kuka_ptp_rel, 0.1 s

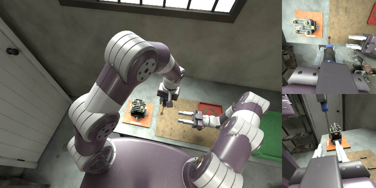R joints 31 84 3 91 -121 -86 1, 374 -152 979, 0 100 -8, 100 0 1, 40. L joints -36 25 12 104 0 39 30, 376 -40 1115, 0 0 -100, -10 -99 0, 31. Torso joints 855. Base. Camera 12 13 1718, 54 11 -84, 21 -98 0

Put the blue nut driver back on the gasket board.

L: PTP_REL {A1 -1.34, A2 2.85, A3 0.73, A4 -1.80, A5 0.06, A6 -1.74, A7 3.12}
L: GRIP(0.0)
